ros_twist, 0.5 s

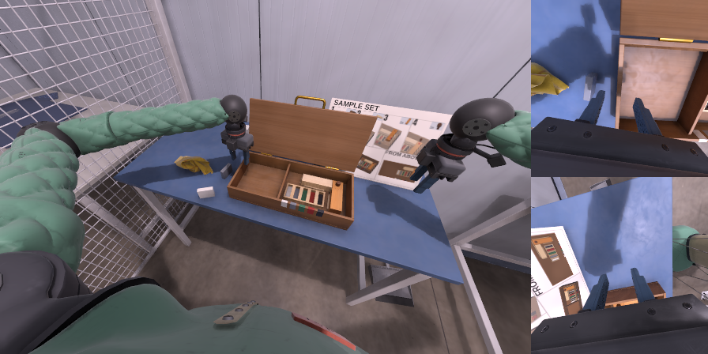R 566 -364 180, 0 0 -100, -99 11 0, 40. L 637 222 109, 0 0 -100, -28 -96 0, 50. Base. Head 12 48. Camera 139 14 589, 66 14 -74, 20 -98 0

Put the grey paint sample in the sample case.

right_twist: {linear: {x: 0.000, y: 0.001, z: 0.000}, angular: {x: 0.00, y: 0.00, z: 0.00}}
right_gripper: {position: 0.040}
left_twist: {linear: {x: 0.000, y: 0.130, z: -0.043}, angular: {x: -0.01, y: 0.00, z: -0.04}}
left_gripper: {position: 0.050}
cmd_vel: {linear: {x: 0.000, y: 0.000}, angular: {z: 0.000}}
head: {pan: 0.00, tilt: 0.00}
